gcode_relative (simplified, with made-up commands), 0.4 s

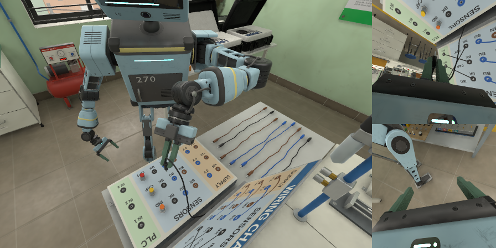R 75 -374 481, 27 63 -73, 90 -44 -5, 110. L 612 27 1086, 56 -33 -76, 51 86 0, 11. Base. Camera 902 30 1512, -72 12 -69, 14 99 3

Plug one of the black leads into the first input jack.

T2 G91 G1 X-60.5 Y69.9 Z64.0 A0.0 B0.1 C0.1 S0.0
